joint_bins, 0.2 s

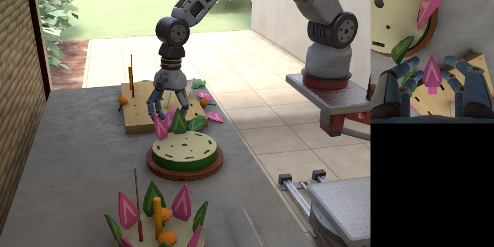R joints -18 42 90 4 42 43, 900 214 887, 9 7 -99, 88 -46 4, 50, tips 18 -33 147, 18 33 147, -18 26 151, -18 -28 151. Torso joints 392. Base. Camera 1038 1297 1379, -15 -89 -43, -98 18 -2

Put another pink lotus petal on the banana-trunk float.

128 116 135 130 136 120 101 128 128 128 128 128 128 128 128 128 128 128 128 128 128 128 128
